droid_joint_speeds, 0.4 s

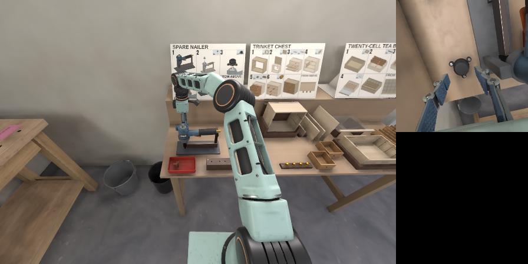R joints -3 62 41 55 -37 75 -56, 643 227 908, -1 -1 -100, -100 -4 1, 63. Torso joints 332. Base. Camera 2 136 1472, 72 1 -70, 2 -100 0

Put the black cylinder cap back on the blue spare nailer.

[0.00, 0.02, -0.01, 0.00, 0.00, -0.02, 0.00, 0.55, 0.000, 0.000, 0.000, 0.000]
